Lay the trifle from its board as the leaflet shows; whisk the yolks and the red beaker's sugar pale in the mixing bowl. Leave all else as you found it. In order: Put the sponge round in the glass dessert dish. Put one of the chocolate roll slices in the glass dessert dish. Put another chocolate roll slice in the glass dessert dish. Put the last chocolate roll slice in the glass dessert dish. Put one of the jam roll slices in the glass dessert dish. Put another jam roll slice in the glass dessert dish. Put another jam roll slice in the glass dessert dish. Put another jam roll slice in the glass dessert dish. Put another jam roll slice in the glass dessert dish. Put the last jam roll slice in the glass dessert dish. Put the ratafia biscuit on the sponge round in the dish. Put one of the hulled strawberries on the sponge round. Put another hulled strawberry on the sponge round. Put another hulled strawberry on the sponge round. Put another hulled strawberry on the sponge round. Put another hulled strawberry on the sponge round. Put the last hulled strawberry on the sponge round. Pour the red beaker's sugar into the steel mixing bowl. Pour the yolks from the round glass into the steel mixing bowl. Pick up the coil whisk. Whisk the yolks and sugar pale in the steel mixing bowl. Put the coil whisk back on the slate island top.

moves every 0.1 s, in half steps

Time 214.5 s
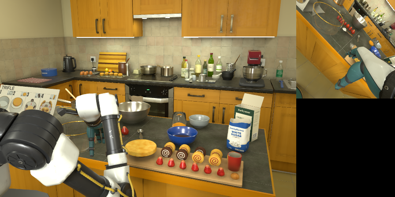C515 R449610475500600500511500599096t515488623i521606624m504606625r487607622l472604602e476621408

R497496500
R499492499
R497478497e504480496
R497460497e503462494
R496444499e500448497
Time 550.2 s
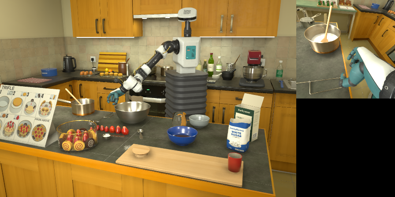C515 R430628685465589470435500576030t516516607i516578607m506544574r490540566l479539560e481588759

B462471541
B462471541
B462472541
B463472541
B463472541
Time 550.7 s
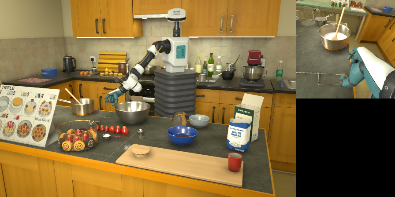C515 R430628678470588464424500564030t516516607i516578607m506544574r490540566l479539560e468588759

B465474538
B466475537
B468476535
B469477534
B472479531
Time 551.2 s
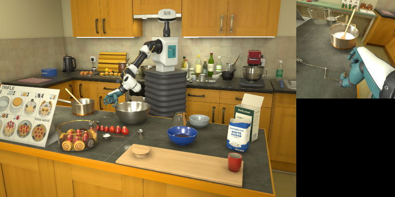C515 R430628672475589460415500553030t516516607i516578607m506544574r490540566l479539560e457588758

B474480529
B476482526
B479485523
B481486520
B484488517
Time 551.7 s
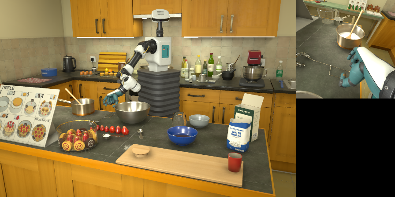C515 R431628667480588458410500544030t516516607i516578607m506544574r490540566l479539560e449588756

B487491514
B490494510
B494496506
R504496501499500501500
hold
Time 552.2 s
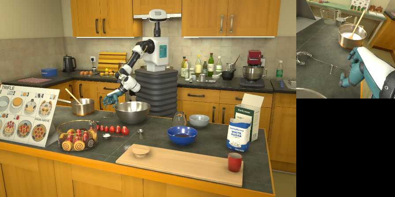C515 R431628666480588457409500542030t516516607i516578607m506544574r490540566l479539560e447588755

hold
hold
hold
R497520494
R497542486
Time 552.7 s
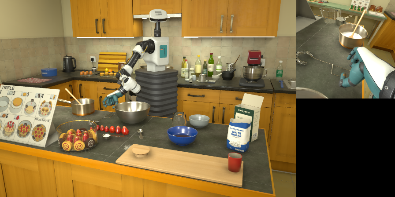C515 R431631665480588457409500542030t516516607i516578607m506544574r490540566l479539560e448589755

R500550486
R501540493
R501530499
R501522501
R500518503
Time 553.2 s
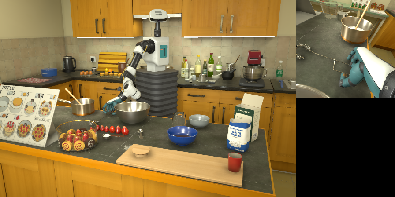C515 R431641663480588457409500542030t516516607i516578607m506544574r490540566l479539560e456592754

R501514504
R500508503
R501504501
R501502501
Rt500499500
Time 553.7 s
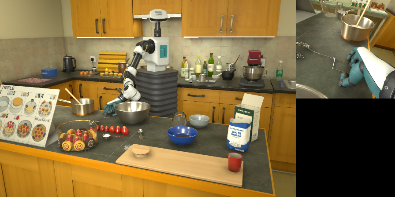C515 R431643663480588457409500542029t516516607i516578607m506544574r490540566l479539560e457593754

hold
hold
Rt501504499i501495500
hold
Rt501505500i501495500
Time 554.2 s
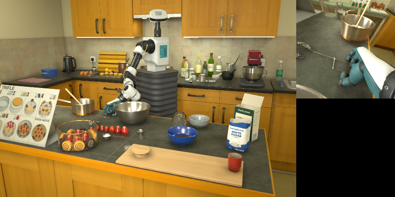C515 R430643663480588457409500542025t517519606i517575607m506544574r490540566l479539560e457593754

Rt500504500i500495500
hold
Ri500495500
Rt500502500i501496500
Rt499498500i500500501
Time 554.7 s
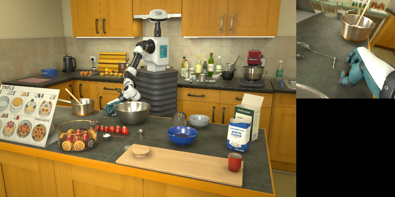C515 R431643663480588457409500542020t517521606i517569608m506544574r490540566l479539560e457593754

Rt499500499i500498499m500500499r500500499l500500499
Rt499502499i500497499m500500497r500500497l501500497
hold
R501490504t500504500i501496499m500500497r500500497l501500497
R501484504m500500497r500500497l500500498
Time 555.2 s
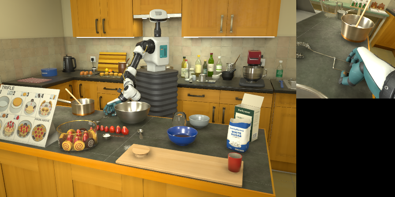C515 R431642664480588457409500542020t517522607i517569608m506544571r490540562l479539556e457593754

R500476503t500502499m500500497l500500498
R501474501t499501499i500497499m500500497r500501498l500501498
R501474501
R501476501r500502499
R500476503i501496499
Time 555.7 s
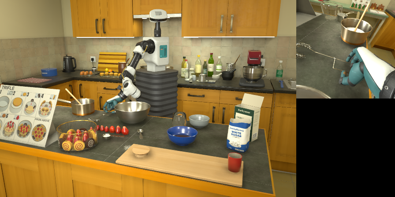C515 R431638663480588457409500542020t517522607i517569608m506544567r490541560l479540554e454592754

R500474503
R500468503
R501464501
R503460503
R501462501
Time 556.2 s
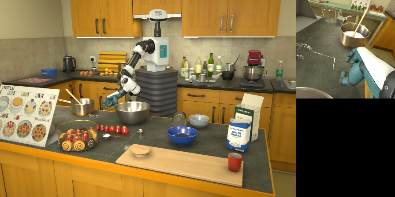C515 R431630663480588457409500542020t517521607i517569608m506544567r490542560l479540554e451589753

R501474501
hold
hold
hold
R501478501501494499500t501504499i501494498
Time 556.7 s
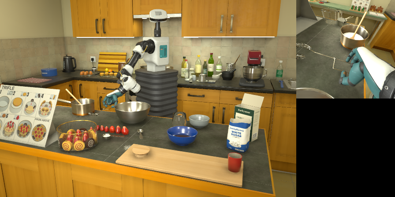C515 R431628663481588457409500542020t517521607i517569608m506544567r490542560l479540554e450588753

R503460500504490499500t501507498i501492497m500501498r499500499l500501499
R504436496509482497500t501508497i501491496r499501498l500501498
R506422492514472494500t500505498i501493497m500500497r500501497
R506410486520462495500t500506497i501492496m500500497l500501498
R507406485524458496500t500508497i502491496r500501498
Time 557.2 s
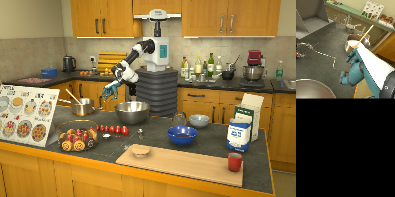C515 R432611661493593465402500519020t518522607i517569608m506544563r490543557l478542552e440578751

R507410485525456497500t499507497m500501499
R509414483527456499500
R510420482528454500500
R510426482528454503500
R511434483528456506500
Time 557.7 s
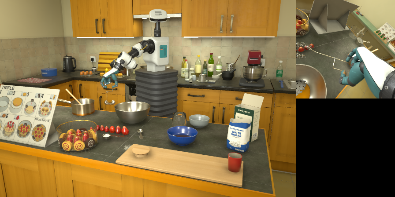C515 R434591657502599488402499480020t517522607i517569608m506545563r490543556l478542551e438566745

R513440485527456507500
R514442483527454510500t500509497i501490496
R513444485527454513500t500510496i501489495
R514450486525456514500i502488495
R514452486524456516500
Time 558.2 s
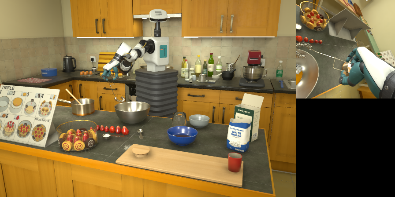C515 R437578653493599511417500444020t517522607i517569608m506545563r490543556l478542551e454566735

R514456486521454519500
R514460486520454520500
R514464486518454521500
R514466489518456521500
R514470489517454523500
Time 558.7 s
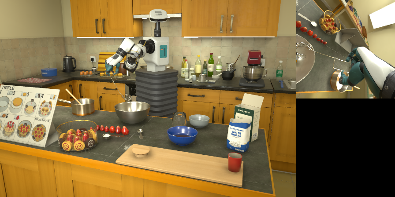C515 R439569649469593520445500416020t517522607i517569608m506545563r490543556l478542551e465563730

R516476487514454523500
R514490492510458521500
R511504494506464517500t500509496i501490495
R506506497504478510500t500507497i501492497
R501500501501492504500
